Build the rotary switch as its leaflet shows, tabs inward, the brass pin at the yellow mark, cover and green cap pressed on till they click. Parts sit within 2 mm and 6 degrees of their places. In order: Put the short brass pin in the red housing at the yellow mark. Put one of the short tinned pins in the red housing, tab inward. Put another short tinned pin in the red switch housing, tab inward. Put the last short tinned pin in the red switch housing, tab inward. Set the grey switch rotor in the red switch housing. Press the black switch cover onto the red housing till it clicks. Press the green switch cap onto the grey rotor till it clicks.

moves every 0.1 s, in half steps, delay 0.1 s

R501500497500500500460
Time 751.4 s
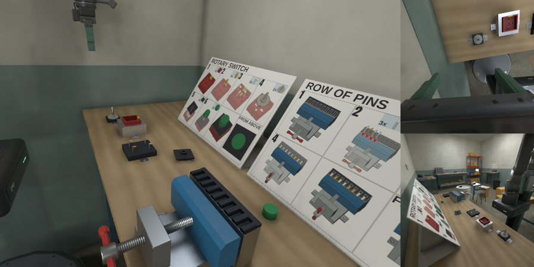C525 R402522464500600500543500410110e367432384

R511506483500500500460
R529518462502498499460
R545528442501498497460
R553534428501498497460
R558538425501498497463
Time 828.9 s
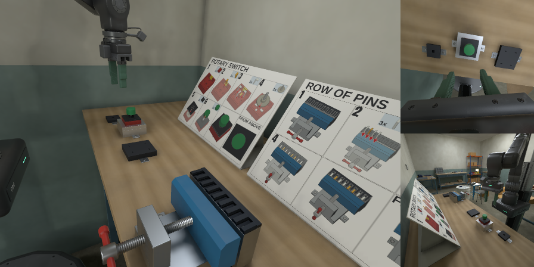C525 R436545429500600500570500429050e378433381

done
